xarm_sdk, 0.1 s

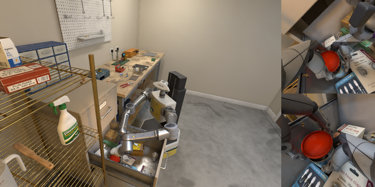R 706 381 492, 21 73 -66, 91 -39 -14, 78, tips 11 6 134, 25 101 135, 7 100 135, -11 94 131. L 710 393 559, 1 1 -100, -65 76 0, 81, tips 11 -5 134, 25 -105 136, 6 -99 135, -11 -96 131. Camera 886 1086 1578, -40 -77 -49, -90 42 6
right.set_servo_cartesian([706.2, 380.7, 492.1, -168.0, -47.9, 57.9])
right.set_gripper_position(641)
right.move_thumb(11.3, 6.0, 134.1)
right.move_index(25.1, 100.8, 135.4)
right.move_middle(6.6, 100.0, 135.1)
right.move_ring(-11.2, 94.1, 131.2)
left.set_servo_cartesian([710.2, 392.8, 559.1, -179.9, 0.8, -139.1])
left.set_gripper_position(665)
left.move_thumb(11.0, -4.5, 134.0)
left.move_index(25.2, -105.0, 135.9)
left.move_middle(6.1, -98.6, 135.3)
left.move_ring(-10.9, -96.3, 131.2)

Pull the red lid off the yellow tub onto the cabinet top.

right.set_servo_cartesian([706.2, 380.5, 492.4, -168.0, -47.9, 57.9])
right.set_gripper_position(648)
right.move_thumb(11.4, 5.5, 134.1)
right.move_index(25.6, 100.7, 135.4)
right.move_middle(6.6, 100.4, 135.1)
right.move_ring(-11.2, 95.6, 131.2)
left.set_servo_cartesian([710.0, 392.9, 581.6, -179.9, 0.8, -139.1])
left.set_gripper_position(534)
left.move_thumb(11.0, -41.4, 129.6)
left.move_index(22.0, -79.6, 136.9)
left.move_middle(7.0, -90.6, 134.3)
left.move_ring(-11.8, -99.7, 131.2)
